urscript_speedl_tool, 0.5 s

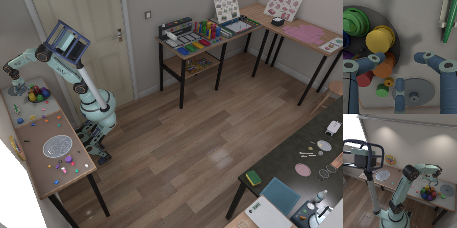R -1249 1320 1545, 0 100 1, -100 0 -6, 57, tips 0 -37 147, 31 18 147, -31 18 147. Base. Camera 1411, 1 71 70, 100 -1 0

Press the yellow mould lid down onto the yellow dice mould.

speedl(in_tool([0.010, -0.006, 0.030, 0.00, 0.00, 0.00]), a=5)
rq_move(153)
set_thumb([0.000, 0.000, 0.000])
set_index([0.000, 0.000, 0.000])
set_middle([0.000, 0.000, 0.000])
set_base([0.000, 0.000, 0.000])
